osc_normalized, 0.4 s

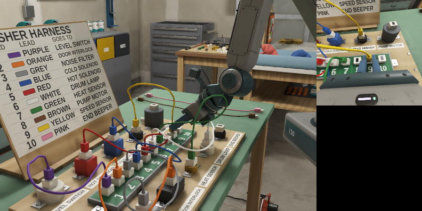R 538 -45 63, 64 -40 -66, -53 -85 1, 15. Base. Camera 673 871 417, -9 -95 -30, -100 9 0

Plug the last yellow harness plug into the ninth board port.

[0.008, -0.009, -0.042, 0.008, 0.012, 0.000, 1.00, 0.000, 0.000, 0.000]
